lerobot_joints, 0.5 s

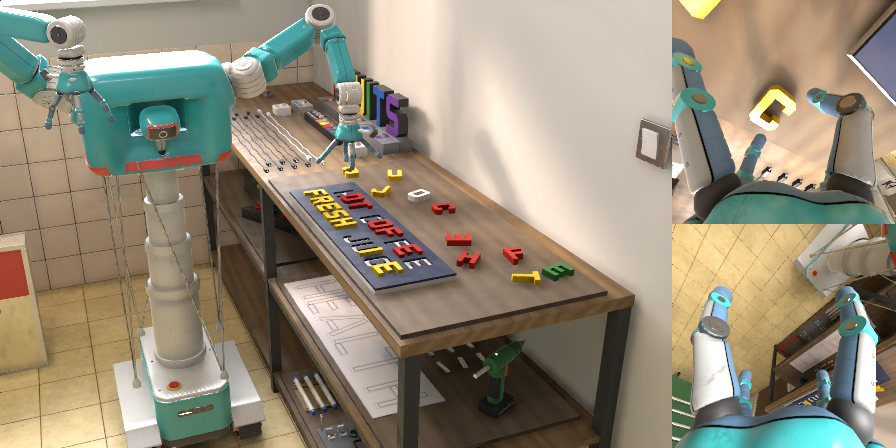R joints 141 70 -111 113 -47 82 147, 358 -217 323, 0 0 -100, 0 100 0, 126, tips 0 -73 123, 72 0 123, 0 72 123, -72 0 123. L joints 70 134 -105 131 -85 53 -3, 174 550 58, 1 -1 -100, 99 -15 1, 68, tips 0 41 123, 97 0 108, 0 -41 123, -96 0 109. Torso joints 439. Base. Camera 2301 -255 844, -86 31 -40, 34 94 -2
{"right_j1.pos": 141.1, "right_j2.pos": 70.1, "right_j3.pos": -111.4, "right_j4.pos": 113.3, "right_j5.pos": -46.8, "right_j6.pos": 82.5, "right_j7.pos": 147.2, "right_grip.pos": 100, "right_thumb_x.pos": 0.0, "right_thumb_y.pos": -72.6, "right_thumb_z.pos": 123.2, "right_index_x.pos": 72.4, "right_index_y.pos": 0.0, "right_index_z.pos": 123.3, "right_middle_x.pos": 0.0, "right_middle_y.pos": 72.4, "right_middle_z.pos": 123.3, "right_ring_x.pos": -72.4, "right_ring_y.pos": 0.0, "right_ring_z.pos": 123.3, "left_j1.pos": 69.5, "left_j2.pos": 134.2, "left_j3.pos": -105.2, "left_j4.pos": 130.6, "left_j5.pos": -85.5, "left_j6.pos": 53.3, "left_j7.pos": -3.1, "left_grip.pos": 54, "left_thumb_x.pos": 0.0, "left_thumb_y.pos": 40.7, "left_thumb_z.pos": 123.1, "left_index_x.pos": 96.6, "left_index_y.pos": 0.0, "left_index_z.pos": 108.2, "left_middle_x.pos": 0.0, "left_middle_y.pos": -40.6, "left_middle_z.pos": 122.8, "left_ring_x.pos": -95.7, "left_ring_y.pos": 0.0, "left_ring_z.pos": 109.1, "t1.pos": 439.2, "forward.pos": 0.0, "left.pos": 0.0, "turn_left.pos": 0.0}

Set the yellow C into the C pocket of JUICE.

{"right_j1.pos": 141.1, "right_j2.pos": 70.1, "right_j3.pos": -111.4, "right_j4.pos": 113.3, "right_j5.pos": -46.8, "right_j6.pos": 82.5, "right_j7.pos": 147.2, "right_grip.pos": 100, "right_thumb_x.pos": 0.0, "right_thumb_y.pos": -72.5, "right_thumb_z.pos": 123.2, "right_index_x.pos": 72.3, "right_index_y.pos": 0.0, "right_index_z.pos": 123.3, "right_middle_x.pos": 0.0, "right_middle_y.pos": 72.3, "right_middle_z.pos": 123.3, "right_ring_x.pos": -72.3, "right_ring_y.pos": 0.0, "right_ring_z.pos": 123.3, "left_j1.pos": 68.6, "left_j2.pos": 135.2, "left_j3.pos": -107.8, "left_j4.pos": 129.7, "left_j5.pos": -86.0, "left_j6.pos": 50.8, "left_j7.pos": -1.8, "left_grip.pos": 54, "left_thumb_x.pos": 0.0, "left_thumb_y.pos": 40.4, "left_thumb_z.pos": 123.3, "left_index_x.pos": 97.1, "left_index_y.pos": 0.0, "left_index_z.pos": 107.7, "left_middle_x.pos": 0.0, "left_middle_y.pos": -40.7, "left_middle_z.pos": 122.8, "left_ring_x.pos": -96.7, "left_ring_y.pos": 0.0, "left_ring_z.pos": 108.1, "t1.pos": 438.9, "forward.pos": 0.0, "left.pos": 0.0, "turn_left.pos": 0.0}
